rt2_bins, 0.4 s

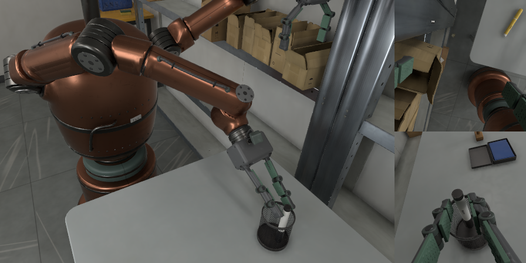R 812 227 856, 81 8 -57, 10 -100 0, 29. L 538 500 1119, 0 0 -100, 0 -100 0, 138. Camera 1112 -176 1412, -70 40 -59, 49 87 0

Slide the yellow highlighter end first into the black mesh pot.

0 128 128 128 128 128 128 198 128 128 128 128 128 128 0
